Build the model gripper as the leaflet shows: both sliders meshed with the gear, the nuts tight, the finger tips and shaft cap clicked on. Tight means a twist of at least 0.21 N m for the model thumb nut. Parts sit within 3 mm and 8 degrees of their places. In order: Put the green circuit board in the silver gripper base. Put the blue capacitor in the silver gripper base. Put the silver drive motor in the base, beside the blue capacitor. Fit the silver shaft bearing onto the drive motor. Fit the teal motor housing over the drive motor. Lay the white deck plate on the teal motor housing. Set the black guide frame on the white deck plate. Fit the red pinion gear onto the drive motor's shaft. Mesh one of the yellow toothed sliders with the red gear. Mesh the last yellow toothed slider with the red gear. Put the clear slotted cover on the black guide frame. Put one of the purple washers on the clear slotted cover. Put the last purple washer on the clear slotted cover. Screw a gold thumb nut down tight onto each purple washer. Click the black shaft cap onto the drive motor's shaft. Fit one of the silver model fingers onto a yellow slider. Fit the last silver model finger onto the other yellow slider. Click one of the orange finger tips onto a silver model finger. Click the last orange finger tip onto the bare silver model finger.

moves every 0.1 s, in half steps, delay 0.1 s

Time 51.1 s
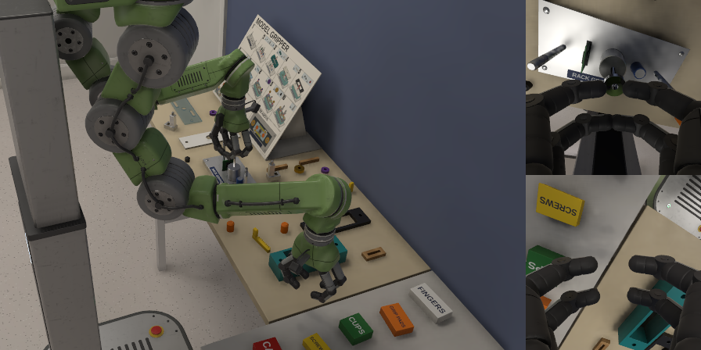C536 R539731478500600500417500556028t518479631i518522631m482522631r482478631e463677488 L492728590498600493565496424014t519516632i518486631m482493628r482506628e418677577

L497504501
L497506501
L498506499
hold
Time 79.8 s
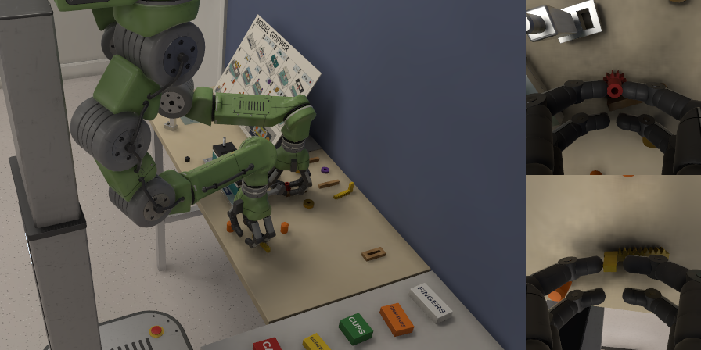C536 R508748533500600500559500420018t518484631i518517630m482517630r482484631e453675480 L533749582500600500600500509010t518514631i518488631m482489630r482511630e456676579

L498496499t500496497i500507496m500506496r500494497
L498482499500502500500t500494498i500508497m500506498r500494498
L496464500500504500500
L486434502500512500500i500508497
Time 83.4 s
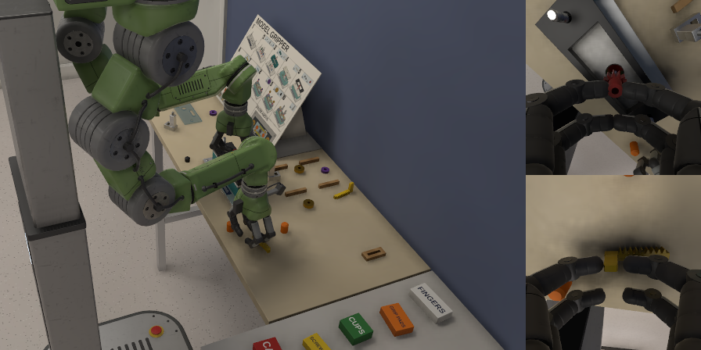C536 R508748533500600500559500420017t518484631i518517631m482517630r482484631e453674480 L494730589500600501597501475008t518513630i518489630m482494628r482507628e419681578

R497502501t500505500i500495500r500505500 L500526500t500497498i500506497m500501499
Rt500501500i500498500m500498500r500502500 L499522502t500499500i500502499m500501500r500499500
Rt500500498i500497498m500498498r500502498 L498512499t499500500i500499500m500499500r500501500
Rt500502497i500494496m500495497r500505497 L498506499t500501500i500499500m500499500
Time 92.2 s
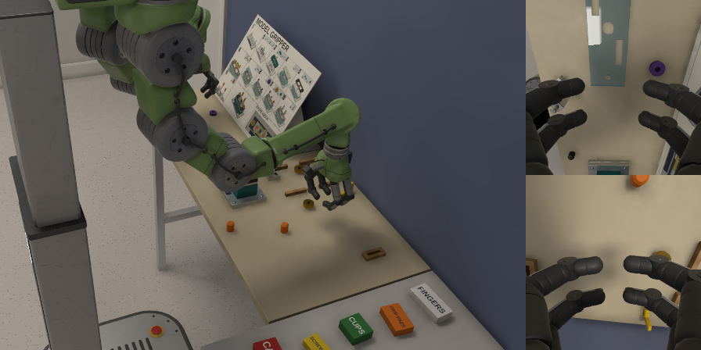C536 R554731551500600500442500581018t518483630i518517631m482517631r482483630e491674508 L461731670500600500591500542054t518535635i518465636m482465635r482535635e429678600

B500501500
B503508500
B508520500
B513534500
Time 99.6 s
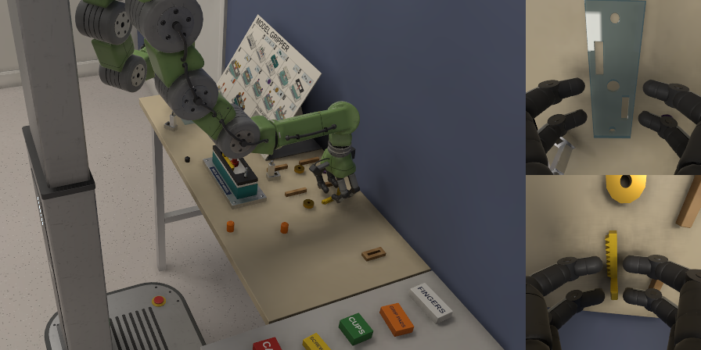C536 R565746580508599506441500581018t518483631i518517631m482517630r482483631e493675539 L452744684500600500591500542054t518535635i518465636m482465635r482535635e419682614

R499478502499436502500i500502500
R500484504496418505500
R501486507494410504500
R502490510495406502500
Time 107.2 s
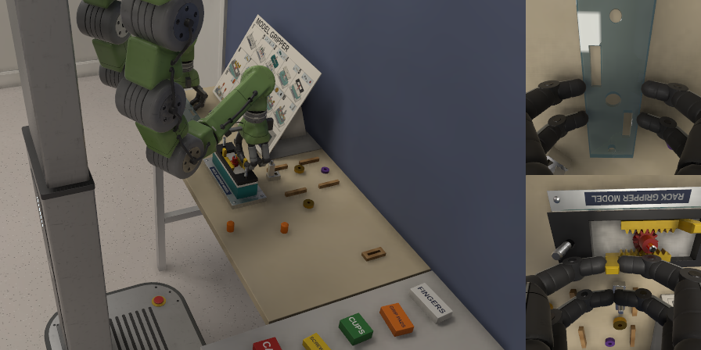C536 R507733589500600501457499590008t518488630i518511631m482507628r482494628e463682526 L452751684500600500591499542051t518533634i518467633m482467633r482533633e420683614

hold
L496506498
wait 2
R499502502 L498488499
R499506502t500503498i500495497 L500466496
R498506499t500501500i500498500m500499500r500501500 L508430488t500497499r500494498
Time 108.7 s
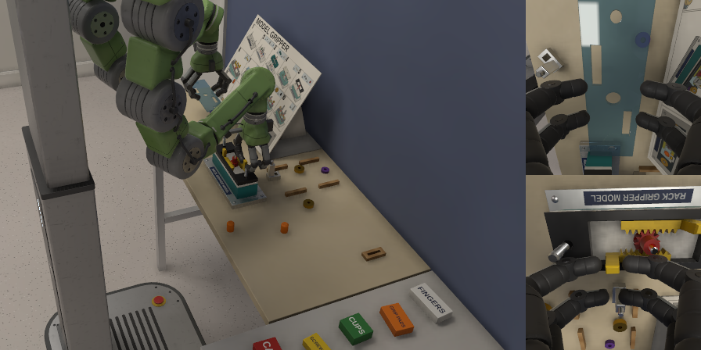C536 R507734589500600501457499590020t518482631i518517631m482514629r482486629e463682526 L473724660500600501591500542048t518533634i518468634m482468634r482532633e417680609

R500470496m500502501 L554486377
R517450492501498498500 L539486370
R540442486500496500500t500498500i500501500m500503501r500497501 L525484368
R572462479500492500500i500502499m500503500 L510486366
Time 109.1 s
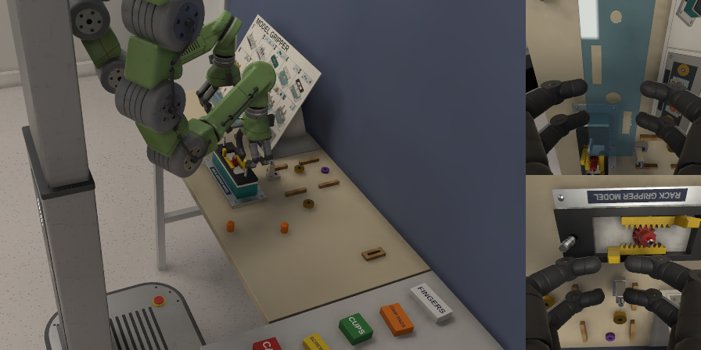C536 R508728589501600502457499590021t518482631i518518631m482517630r482483630e464681526 L485721635500600501591500542048t518532634i518468634m482468634r482532633e416680608

R598494471498488499500 L500486365
R610512468498488499500i500501500 L491490365
R611518466498488499500r500499500 L486496370
R608520467498488499500 L486504385
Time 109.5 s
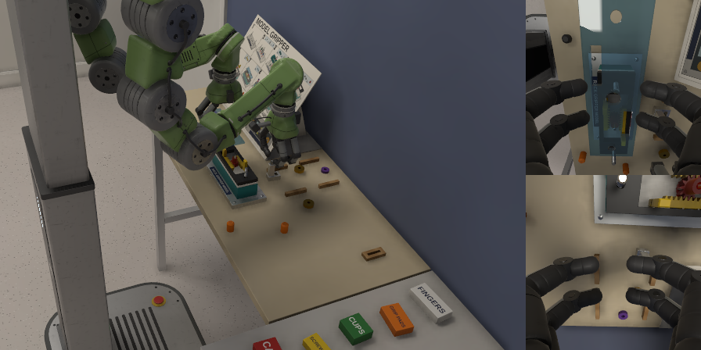C536 R527725584500600501450499587025t518480631i518520630m482520630r482480631e472678531 L486719607500600501591499542048t518532634i518468634m482468634r482532633e412680609

R601520468498488499500 L487512405
R585516474499492497500 L491518438
R568512479499494497500 L495518469
R546508486 L497512488i499513496m499514496r499486495
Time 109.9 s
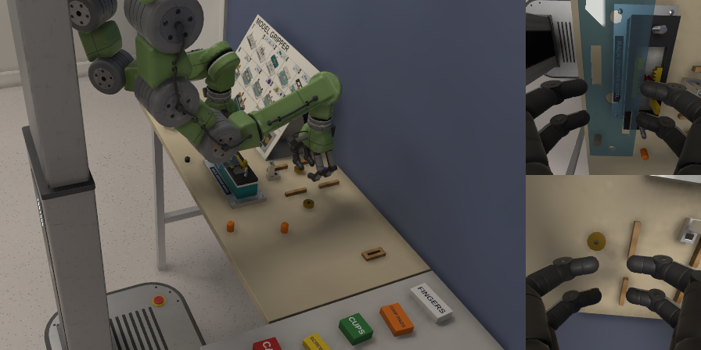C536 R548729577499600500444499583025t518480631i518520631m482520630r482480631e484676536 L484721588500600501591499542048t518532634i518468634m482468634r482532633e413682610

R528504493 L495504496498498499500
R511502496
L498500499498500499500
R498498499 L498500499i499513496m499514495r499486495
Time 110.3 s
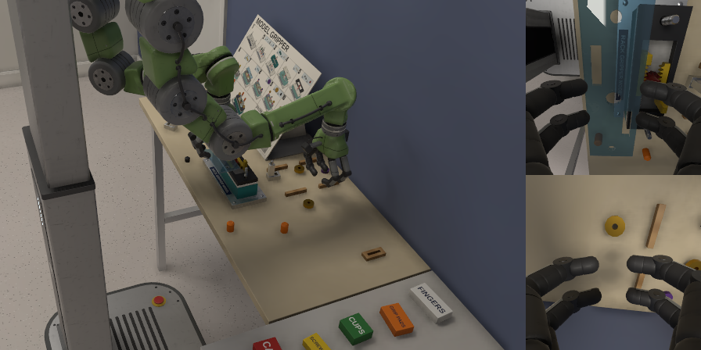C536 R555731575499600500443500582025t518480631i518520631m482520630r482479631e489675537 L483723587500600500590500543048t518532634i518468634m482468634r482532633e413682610

Li499513496m499514495r499486495
Li499513496m499514495r499486495
Li499513497m499514496r499486496
Li499513497m499514496r499486496
L497500501i499513496m499514496r499487496
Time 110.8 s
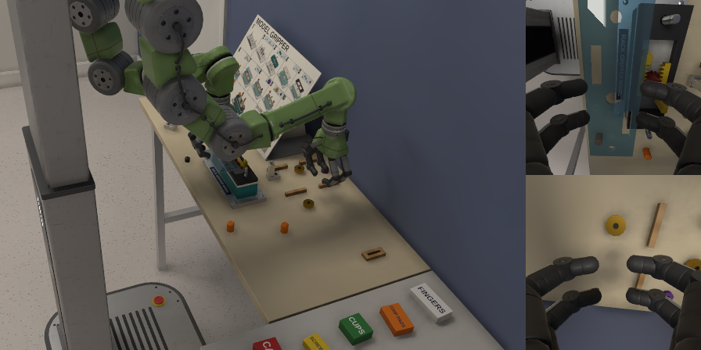C536 R555730575500600500443500582025t518480631i518520631m482520630r482479631e489675537 L483723586500600500590500543048t518532634i518468634m482468634r482532633e413682610

Li499513496m499514496r499487496
Li499513495m499514495r499487495
Li499513495m499514495r499487495
Li498513495m498514495r499487495
L505498503502500501500i498513496m498514496r498487496
L517500510i498513496m498514496r498487496
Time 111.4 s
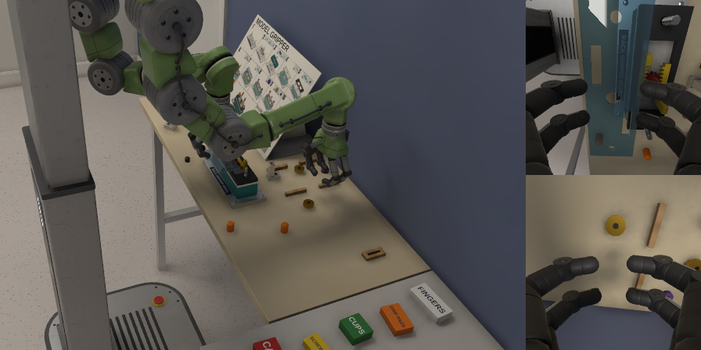C536 R555730575500600500443500582025t518480631i518520631m482520630r482479631e489675537 L483723587500600500590500543048t518532635i518468634m482468634r482532633e413682610

L530500516i498513495m498514495r498487495
L541502521i498513495m498514495r498487495
L543502520502500501500i498513495m498514495r498487495
L536504517i498513496m498514496r498487496
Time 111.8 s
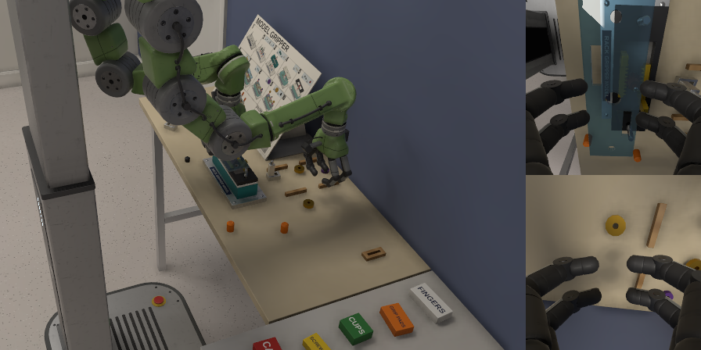C536 R555730575500600500443500582025t518480631i518520631m482520630r482479631e489675537 L491723590500600500590500543048t518532635i518468634m482468634r482532633e418682609

L525504512i498513496m498514496r498487496
L514504509500500500500i498513495m498514495r498487495
L503504504i498513495m498514495r498487495
L500506500i498513495m498514495r498487495
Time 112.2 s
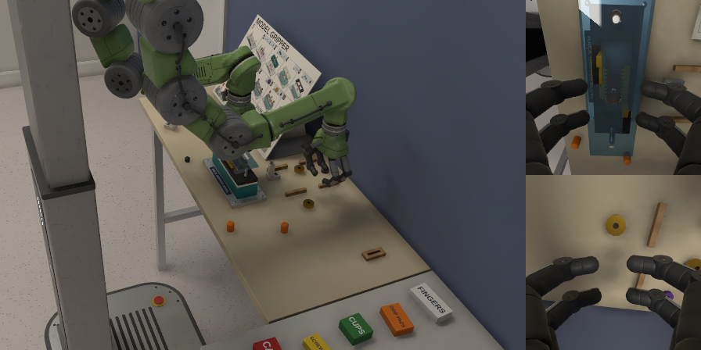C536 R555731575500600500443500582025t518480631i518520631m482520630r482479631e489675537 L496725593499600501590501543048t518532635i518468634m482468634r482532633e423682608

L498506499t500491496i498513496m498514495r498487496
L498504499i498513496m498514495r498487496
L498504499i498513496m498514495r498487496
L498506499i498513496m498514496r498487496
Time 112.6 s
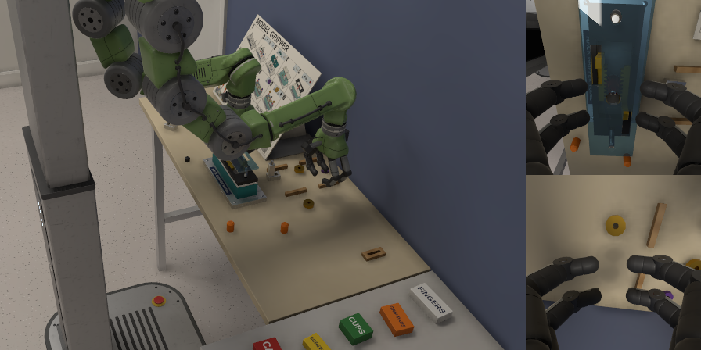C536 R555730575500600500443500582025t518480631i518520631m482520630r482479631e489675537 L496726593499600501590501543048t518532634i518468634m482468634r482532633e423682608

Li498513496m498514495r498487496
Li498513496m498514495r498487496
Li498513496m498514495r498487496
Li498513496m498514495r498487496
Li498513496m498514495r498487496
L497504501i498513496m498514495r498487496
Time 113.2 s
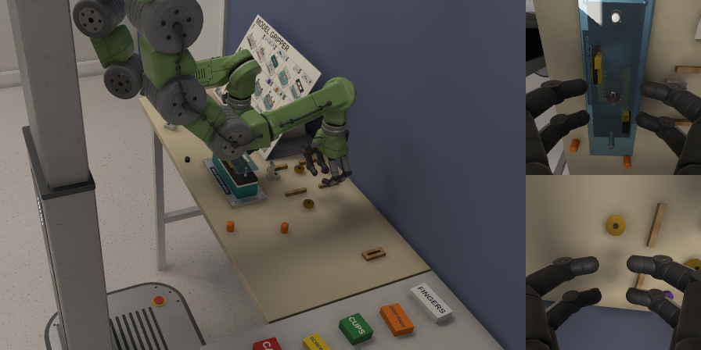C536 R555730575500600500443500582025t518480631i518520631m482520630r482479631e489675537 L496727593499600501590501543048t518532634i518468634m482468634r482532633e423683608

L497510501i498513496m498514495r498487496
L497516501i498513496m498514495r498487496
L497516501i498513496m498514495r498487496
L499512502i498513496m498514495r498487496
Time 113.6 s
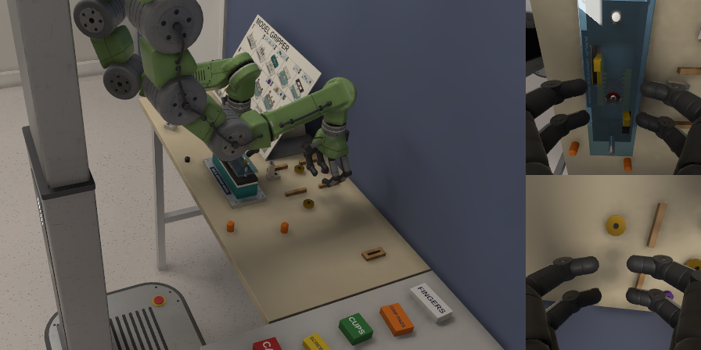C536 R555730575500600500443500582025t518480631i518520631m482520630r482479631e489675537 L496729593499600501590501543048t518532634i518468634m482468634r482532633e423683608

L497508501i498513496m498514495r498487496
L497504501i498513496m498514495r498487496
L497502501i498513496m498514495r498487496
Li497513496m497514495r498487496
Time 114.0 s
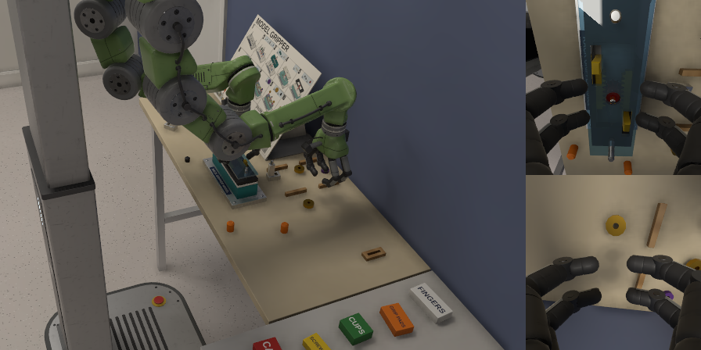C536 R555730575500600500443500582025t518480631i518520631m482520630r482479631e489675537 L496731593499600501590501543048t518532634i518468634m482468634r482532633e422683608

Li497513496m497514495r497487496
Li497513496m497514495r497487496
L497502501i497513496m497514495r497487496
L497508501i497513496m497514495r497487496
L497512501i497513496m497514495r497487496
L497510501i497513496m497514495r497487496
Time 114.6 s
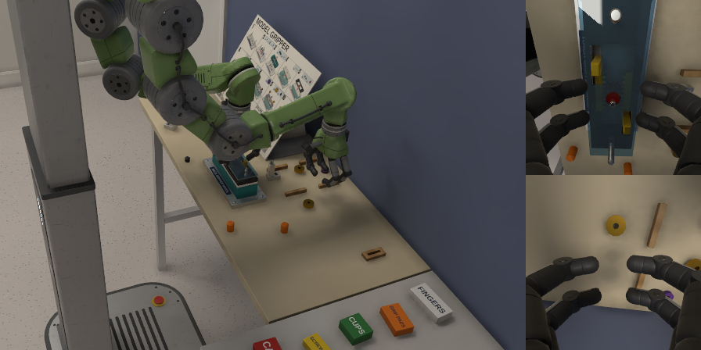C536 R555730575500600500443500582025t518480631i518520631m482520630r482479631e489675537 L496732593499600501590501543048t518532634i518468634m482468634r482532633e422683608

L497506501t500495498i499507498m499507498r499493498
Lt500500501i500501500m500501500r500500501
Lt500501502i500499502m500499502r500501502
Lt500502502i500498503m500498503r500502503
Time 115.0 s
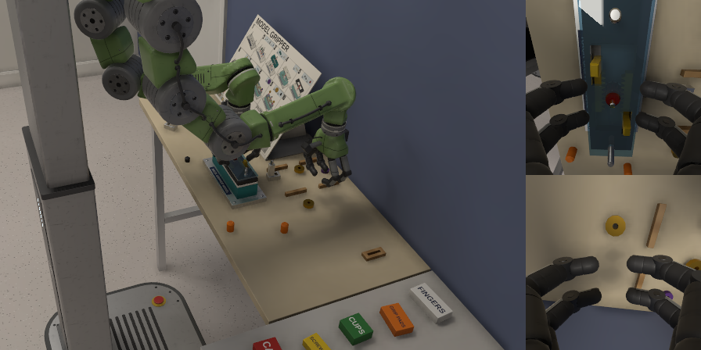C536 R555730575500600500443500582025t518480631i518520631m482520630r482479631e489675537 L496732593499600500590501543049t518532634i518467634m482467634r482532633e422683608

Lt500503504i500497505m500497505r500503505
Lt500504505i500497505m500497505r500503505
Lt500504505i500497504m500497505r500503505
Li500498503m500498504
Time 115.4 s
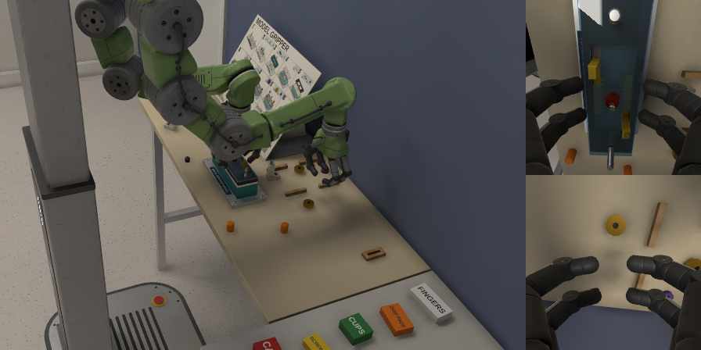C536 R555731575500600500443500582025t518480631i518520631m482520630r482479631e489675537 L496733593499600501590501543057t518537640i518463640m482463640r482536639e422684608

Lm500499502
Lm500499500r500501501
Li500499500r500502500
Lt500502500m500499499
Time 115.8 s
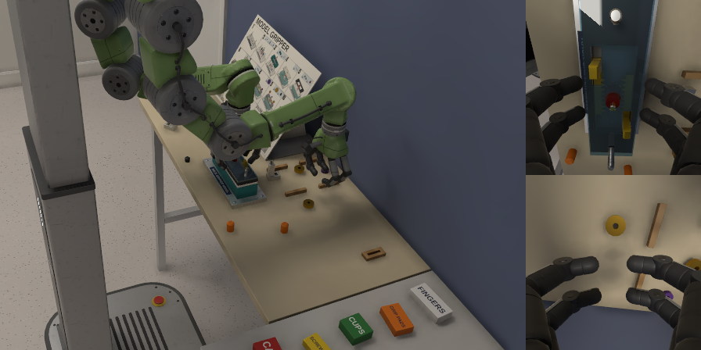C536 R555730575500600500443500582025t518480631i518520631m482520630r482479631e489675537 L496733593499600501590501543060t518538642i518462642m482461642r482538642e422684608

hold
Li500499500r500501500
R497496505
R499492517501498498500
R503500541 L498492499
R504520571502500496500 L497476501
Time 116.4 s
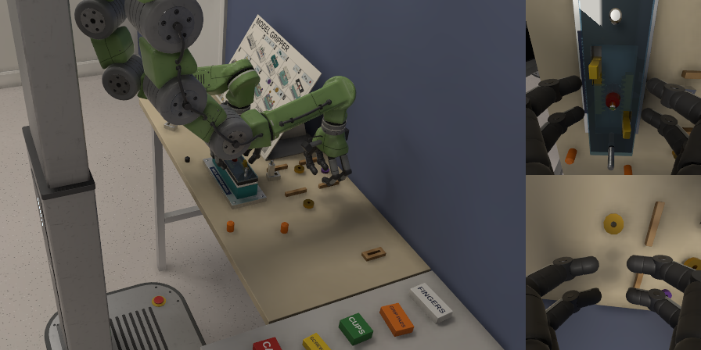C536 R555730577500600500442500582025t518480631i518520631m482520630r482479631e489674537 L496733593499600501590501543063t518540642i518461642m482460641r482540641e422684608

R506538591504500495500 L488464521500504500500t500496495i500505493m500505493r500495493
R505546602505500494500 L470462554500510500500t500488489i500510489m500511489r500489489
R505544597505500494500 L452478583500514500500i500511491m500511491r500489491
R503536583505500494500 L441500601500518500500t501493494i500510495m500510495r500490495
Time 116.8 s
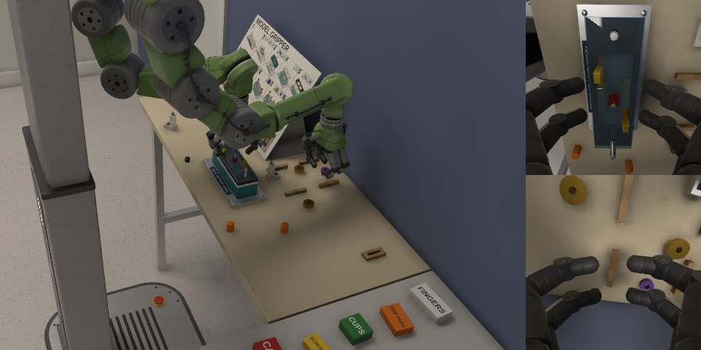C536 R557737594502600502442500581025t518480631i518520631m482520630r482479631e494671546 L493727598499600501592501540051t518534636i518467635m482467635r482533635e419683609

R501528563 L439520611500522500500m500506499
R501518540504500495500 L443528612502524501500t500498500m500504500
R500508520 L451532614502524501500t500497500i500502500r500498500
R500502504 L461532616503524499500t500501500i500503499m500503499r500497499
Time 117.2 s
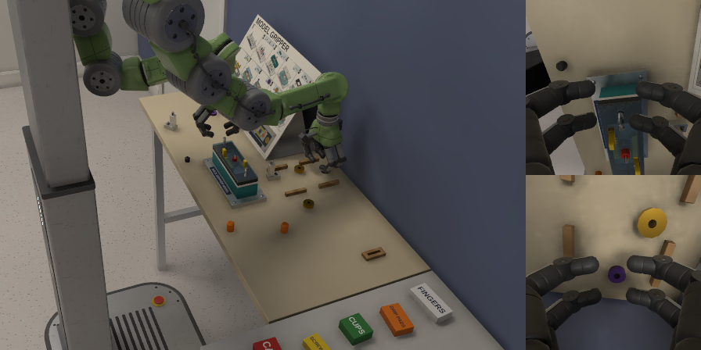C536 R558743608505600503442500581025t518480631i518520631m482520630r482479631e498667555 L481729620500600499597501526035t519527631i518476631m482476631r482524630e407682607

L471532619503524499500t500498499i500507498m500506498r500494498
L482530622504526500500i500501500m500501500r500499500
L490530625504524502500t500495499i500504499m500504499r500496499
L495530624502522501500t500498500i500497501m500497501r500503501
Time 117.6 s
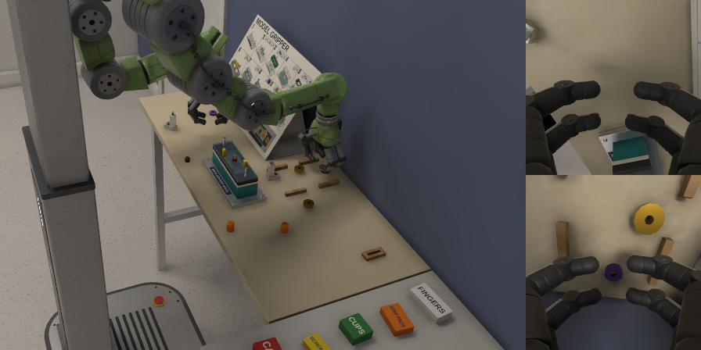C536 R558744609506600504442500581025t518480631i518520631m482520630r482479631e498667555 L475736645500600499600500508028t518525630i518480629m482480630r482520629e410682605

L497528614503518499500t500499501i500497501r500503501
L500522598503514499500
L499516572503510499500
L500510547503506499500
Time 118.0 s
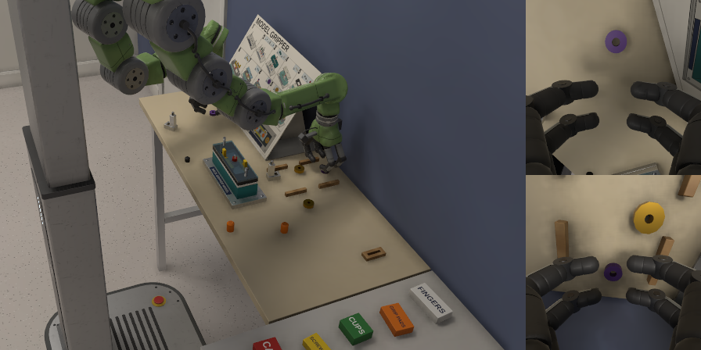C536 R558744609506600504442500581025t518480631i518520631m482520630r482479631e498667555 L475742669500600499600500495029t519523631i518478630m482478630r482522630e421682613

L500504524504504500500
L500500509
hold
L499498497
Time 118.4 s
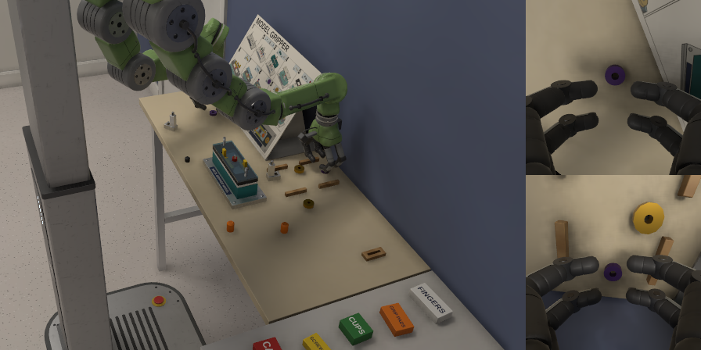C536 R558744609506600504442500581025t518480631i518520631m482520630r482479631e498667555 L475744675500600500600500492029t518523631i518477631m482477631r482523630e424682617

hold
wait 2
L499498497
L500498496
hold
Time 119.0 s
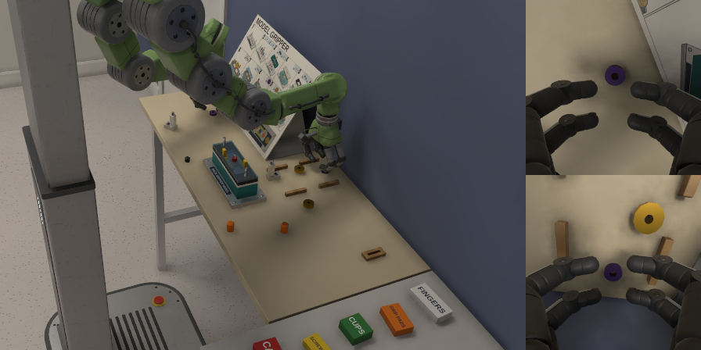C536 R558744609506600504442500581025t518480631i518520631m482520630r482479631e498667555 L475744675500600500600500492029t519523631i518477631m482477631r482523630e424682617

hold
hold
R499510497 L500510500
R499522497 L500520500
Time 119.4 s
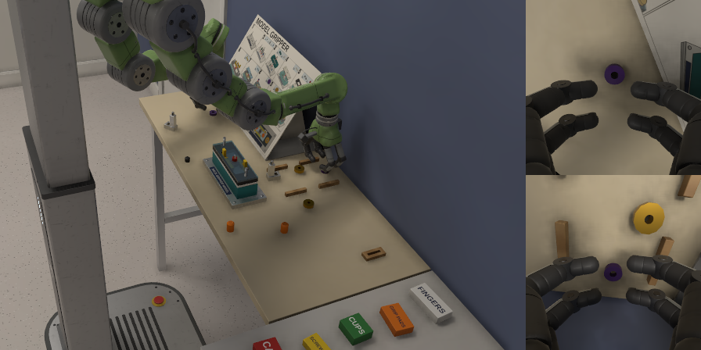C536 R558744609506600504442500581025t518480631i518520631m482520630r482479631e498667555 L475744675500600500600500492029t519523631i518477631m482477631r482523630e424682617

R499530497 L499528497
R497530496 L499530497
R499522497 L500524500
R497516496t500503500i500497500m500497500r500503500 L498514499t500496500i500503500m500503500r500498500
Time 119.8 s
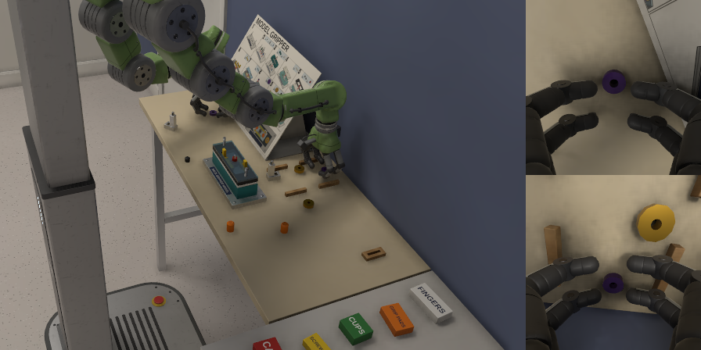C536 R558750609506600504442500581025t518480631i518520631m482520630r482479631e499666556 L475750675500600500600500492029t519523631i518477631m482477631r482523630e424683617

R499506497t500505500i500495500m500495500r500505500 L499506497t500494500i500505500m500505500r500495500
R497504496t500505500i500495500r500505500 L497504496i500505500m500505500
Ri500495500m500495500r500505500 Lt500497500i500505500m500505500r500495500
Rt500503500i500495500m500501500r500500499 Lt500503500i500501500m500505500r500495500
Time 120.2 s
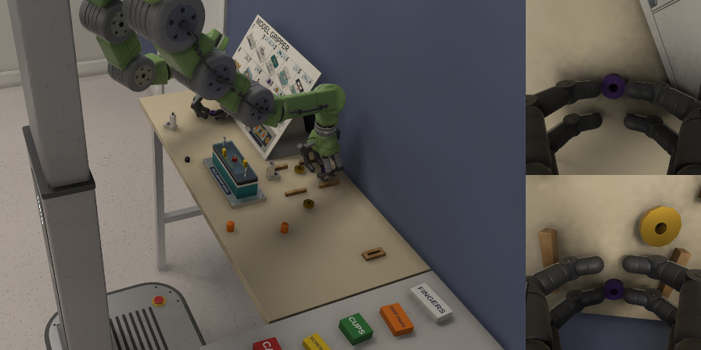C536 R558752609506600504442500581016t518485631i518516631m482517631r482483631e500665557 L475752675500600500600500492020t519518631i518482631m482482631r482518630e424683617

Rt500503500i500495500m500501500r500500499 Li500499500m500505500r500495500
Rt500503500 Li500499500m500505500r500495500
Rt500499500i500499500m500499500r500501500 Lm500504500r500495500
Rt500500499i500497498m500496499r500504499 L501498498t500496499i500504499m500502499r500498499
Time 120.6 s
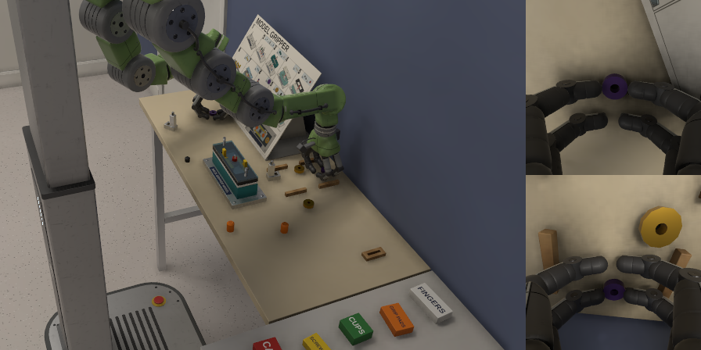C536 R558752609506600504442500581007t518488631i518511631m482518631r482483630e500665557 L475752675500600500600500492023t519521631i518481631m482488631r482513630e424683617

Rt500501498i500496497m500494498r500506498 Lt500496500i500503500m500502500r500498500
Lt500493500i500505500
Lt500498499i500503498m500502499r500498499
Rm500495498 L499496497t500497498i500506497m500504498r500496498
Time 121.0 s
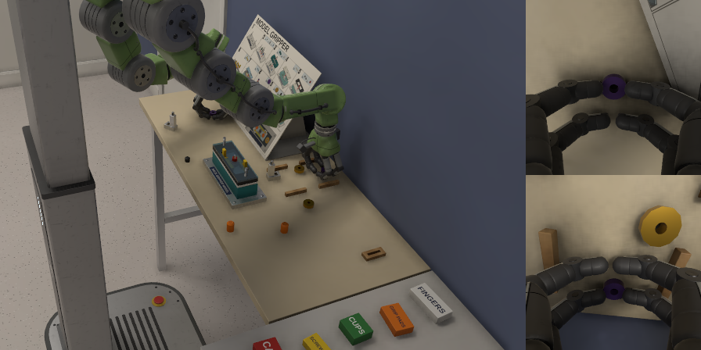C536 R558752609506600504442500581003t518488629i518507628m482517630r482484630e500665557 L475752675500600500600500492018t519517631i518483632m482490630r482510630e424683617

Ri500499500 L499486493500494500500
Rt500501499i500498499m500494497r500506497 L502472486500484500500t500496498i500507497m500504498r500496498
Ri500498499m500493497r500507497 L509458458500460500500t500495498i500507497m500504499r500496499
Rt500502499i500498498m500492496r500508496 L518450429500434500500t500494497i500508496m500505498r500495498
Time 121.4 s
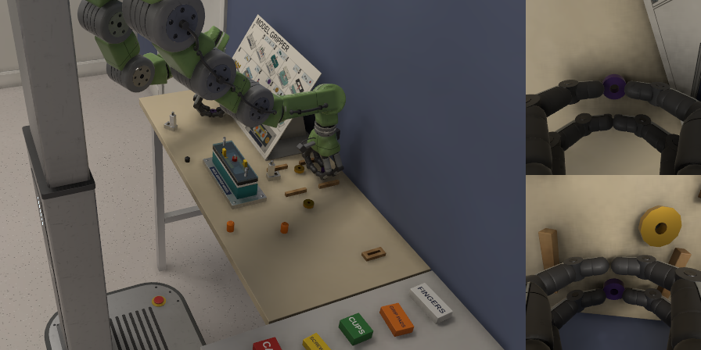C536 R558752609506600504442500581001t518489628i518506628m482517630r482484630e500666556 L476748673500600500600500500017t519517631i518484630m482493629r482507628e424683616

Ri500498499 L521450413498416499500t500493497i500510496m500506498r500495498
L522454411498406499500t500492496m500506497r500494497
L521458413497404501500
L520462416497402501500
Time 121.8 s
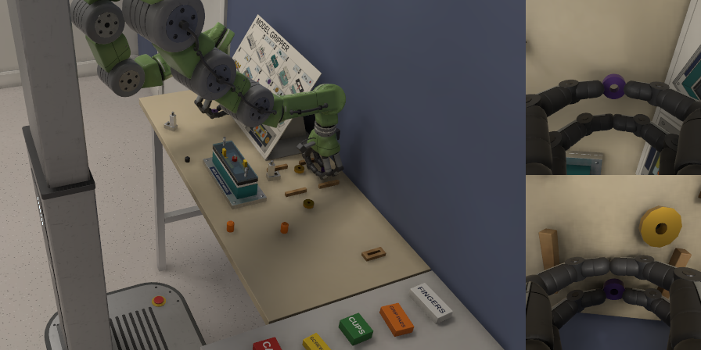C536 R558752609506600504442500581000t518490628i518504627m482517630r482484630e500665557 L480738656500600501582499558017t519517631i518483631m482494629r482506629e419683610

L520464419498402499500
L520464419498402499500
L519462418498402499500
L519462418497402501500
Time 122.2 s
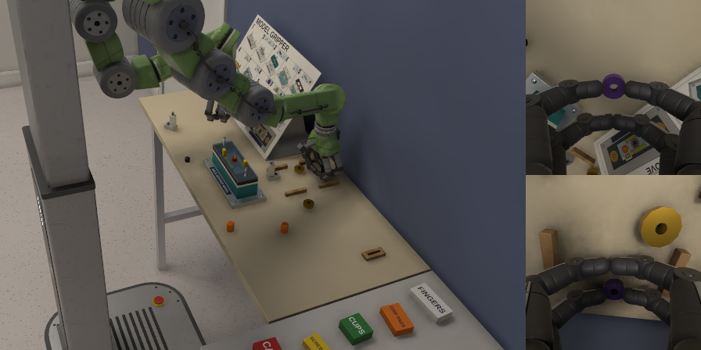C536 R558752609506600504442500581000t518490628i518504627m482517630r482484630e500665557 L484730639500600501525499597017t519517631i518483631m482494629r482506629e415683608

L521460413497404501500
L524462412498408499500
L522474415498422499500
L517490426498438499500
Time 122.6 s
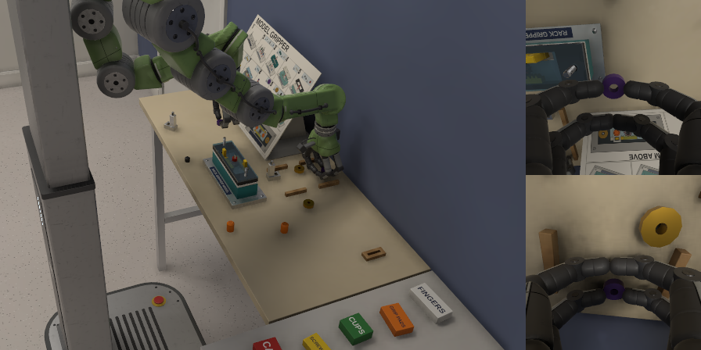C536 R558752609506600504442500581000t518490628i518504627m482517630r482484630e500665557 L489722622500600501459499591017t519517631i518483631m482494629r482506629e416683609

L512504451498458499500
L506514474497476501500
L502512490496490500500
L499504497498496499500
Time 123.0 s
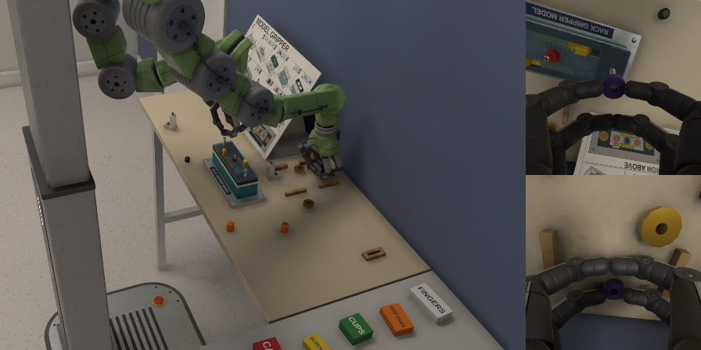C536 R558752609506600504442500581000t518490628i518504627m482517630r482484630e500665557 L491724613499600500436499577017t519516631i518483631m482494629r482506629e418684609

hold
hold
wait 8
L497502496502500501500
L497506496504500502500
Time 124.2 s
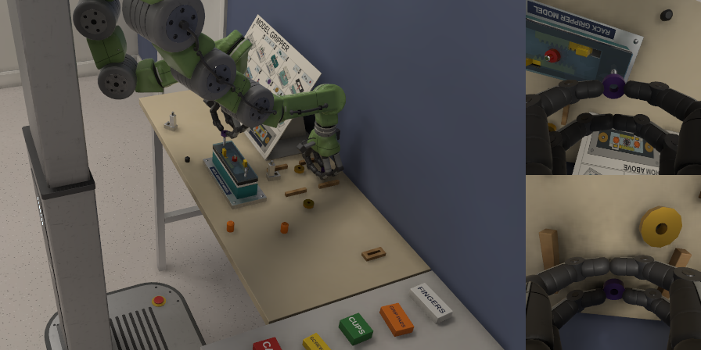C536 R558752609506600504442500581000t518490628i518504627m482517630r482484630e500665557 L491724613500600500435500576017t519516631i518483631m482494629r482506629e417684609

L497506496
L498504499502502501500
L498504499
L498506499
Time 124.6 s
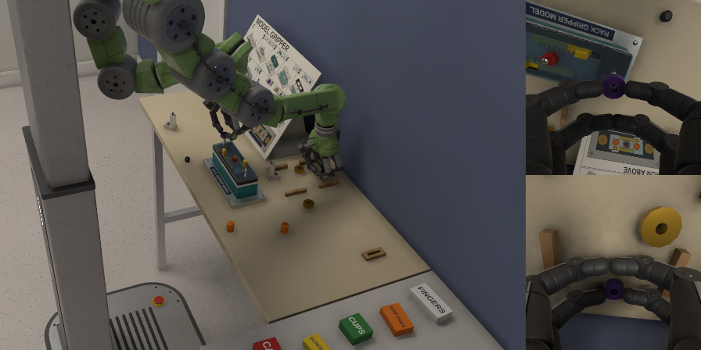C536 R558752609506600504442500581000t518490628i518504627m482517630r482484630e500665557 L491725612499600502436498576017t519516631i518483631m482494629r482506629e417684609

L498506499
L499504497
L501504498
L500506500
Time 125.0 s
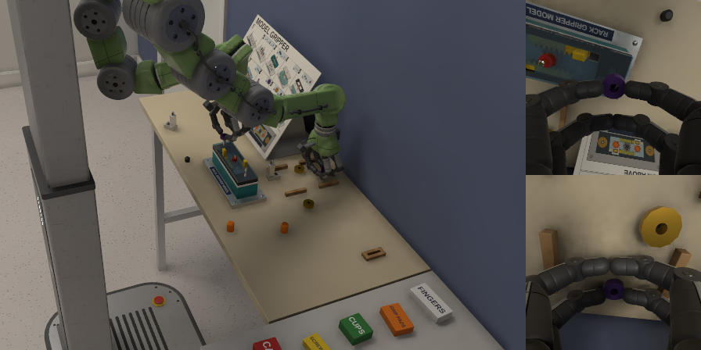C536 R558752609506600504442500581000t518490628i518504627m482517630r482484630e500665557 L491727612499600502436498577017t519516631i518483631m482494629r482506629e417684609

L498504499
hold
hold
hold
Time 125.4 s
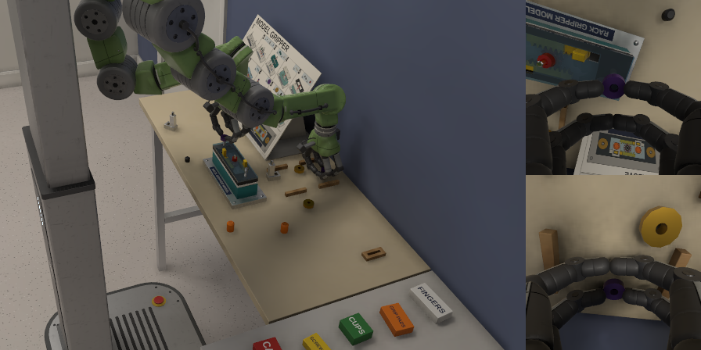C536 R558752609506600504442500581000t518490628i518504627m482517630r482484630e500665557 L491727612499600502436498577017t519516631i518483631m482494629r482506629e417684609

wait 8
R494486495 L498508499
R485472491 L498516499
R460456477 L498520499
R433448460499498502500 L499520497t500495497i500509496m500504498r500496498
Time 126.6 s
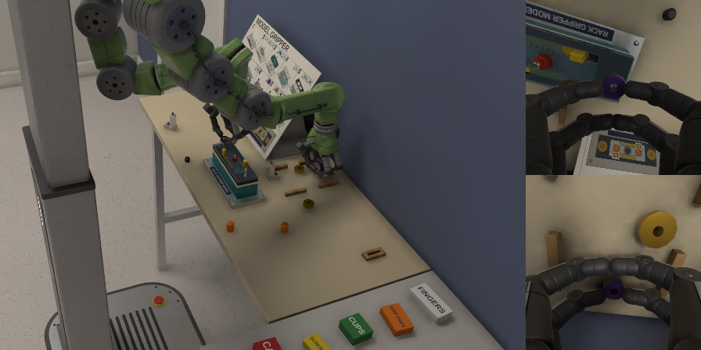C536 R557749608506600504442500581000t518490628i518504627m482517630r482484630e498668555 L491729613499600502436498577017t519516631i518483631m482494629r482506629e416685609

R413446446499496502500 L497514496t500498499i500503499m500502499r500498499
R404448441 L496508498t500501500i500499500m500499500r500501500
R400452440497496501500 Lt500502500i500498500
R402452441497494501500 Lt500503500i500497500m500498500r500502500
